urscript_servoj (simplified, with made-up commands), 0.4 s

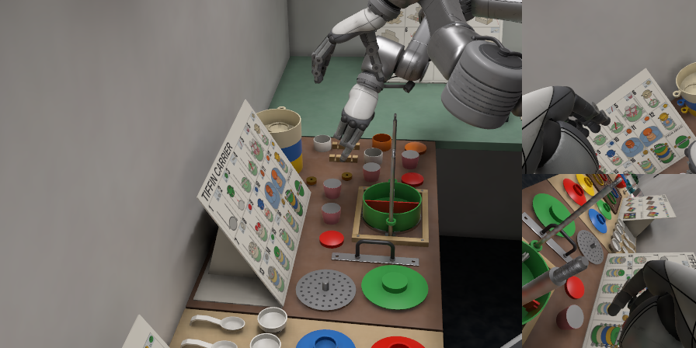R joints 76 53 -79 112 66 -39 -2, 664 -44 158, 34 -1 -94, 15 99 5, 41, tips 12 11 134, 16 90 135, 7 47 80, -11 43 71. L joints 99 51 -69 112 73 -90 83, 650 62 396, 0 0 -100, -100 0 0, 104, tips 9 10 133, 25 -112 135, 6 -113 135, -11 -113 131. Torso joints 698. Base. Camera 539 1319 950, 21 -82 -53, -98 -20 -7
right: servoj([1.3242, 0.9215, -1.3751, 1.9621, 1.1523, -0.6835, -0.0420])
right: rq_move(155)
right: set_thumb([0.012, 0.011, 0.134])
right: set_index([0.016, 0.090, 0.135])
right: set_middle([0.007, 0.047, 0.080])
right: set_ring([-0.011, 0.043, 0.071])
left: servoj([1.7353, 0.8936, -1.1972, 1.9617, 1.2827, -1.5623, 1.4422])
left: rq_move(0)
left: set_thumb([0.009, 0.010, 0.133])
left: set_index([0.025, -0.112, 0.135])
left: set_middle([0.006, -0.113, 0.135])
left: set_ring([-0.011, -0.113, 0.131])
set_torso([0.698])
set_base([0.000, 0.000, 0.0000])

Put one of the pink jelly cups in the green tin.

right: servoj([1.2555, 0.8690, -1.4095, 1.7823, 1.1516, -0.6307, -0.0888])
right: rq_move(154)
right: set_index([0.016, 0.089, 0.135])
left: servoj([1.7347, 0.8942, -1.1971, 1.9632, 1.2827, -1.5622, 1.4431])
set_base([0.000, 0.000, 0.0004])
